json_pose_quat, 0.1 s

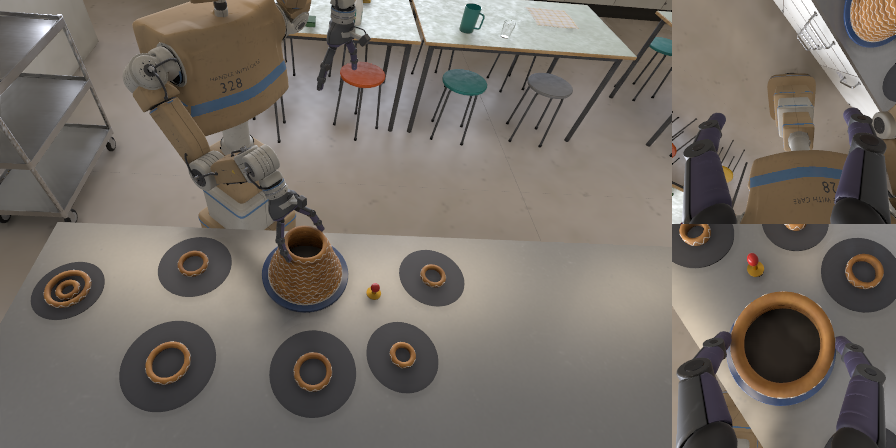R 588 -270 156, 58 2 -82, 2 -100 0, 113, tips 0 -66 147, 0 64 148. L 399 71 412, 1 0 -100, 0 -100 0, 126, tips 0 75 146, 0 -74 147. Base. Camera 1000 -740 994, -36 53 -77, 77 63 8
{"right": {"position": [0.588, -0.270, 0.156], "rotation": [0.006, -0.953, -0.011, -0.304], "gripper": 0.113, "thumb": [0.000, -0.066, 0.147], "index": [0.000, 0.064, 0.148]}, "left": {"position": [0.399, 0.071, 0.412], "rotation": [0.002, 1.000, 0.000, 0.005], "gripper": 0.126, "thumb": [0.000, 0.075, 0.146], "index": [0.000, -0.074, 0.147]}, "base": [0.000, 0.000, 0.000]}

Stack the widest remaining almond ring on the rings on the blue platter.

{"right": {"position": [0.588, -0.270, 0.154], "rotation": [0.005, -0.953, -0.011, -0.304], "gripper": 0.099, "thumb": [0.000, -0.065, 0.148], "index": [0.000, 0.062, 0.148]}}
